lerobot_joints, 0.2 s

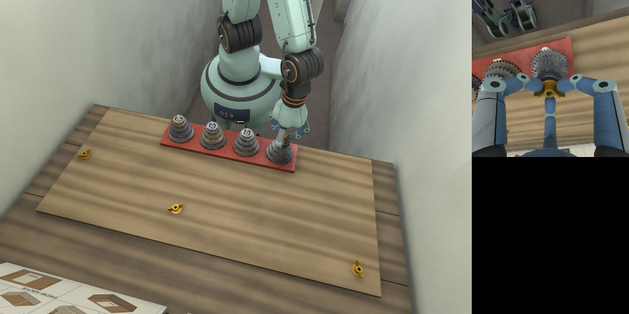R joints -38 4 131 -10 37 -1, 250 210 104, 0 1 -100, 68 74 1, 24, tips 0 -21 132, 17 10 133, -17 9 133. Torso joints 209. Base. Camera 805 176 730, -58 -11 -81, -24 97 3
{"j1.pos": -38.4, "j2.pos": 4.1, "j3.pos": 131.1, "j4.pos": -10.4, "j5.pos": 36.7, "j6.pos": -1.3, "grip.pos": 17, "thumb_x.pos": 0.0, "thumb_y.pos": -21.4, "thumb_z.pos": 132.1, "index_x.pos": 16.7, "index_y.pos": 9.6, "index_z.pos": 132.5, "middle_x.pos": -16.9, "middle_y.pos": 9.5, "middle_z.pos": 132.5, "t1.pos": 209.0, "forward.pos": 0.0, "left.pos": 0.0, "turn_left.pos": 0.0}

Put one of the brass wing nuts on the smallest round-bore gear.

{"j1.pos": -38.3, "j2.pos": 4.5, "j3.pos": 131.3, "j4.pos": -10.5, "j5.pos": 36.1, "j6.pos": -1.3, "grip.pos": 7, "thumb_x.pos": 0.0, "thumb_y.pos": -12.5, "thumb_z.pos": 126.3, "index_x.pos": 3.8, "index_y.pos": 1.5, "index_z.pos": 123.4, "middle_x.pos": -3.9, "middle_y.pos": 2.3, "middle_z.pos": 123.5, "t1.pos": 209.0, "forward.pos": -0.1, "left.pos": -0.2, "turn_left.pos": 0.0}
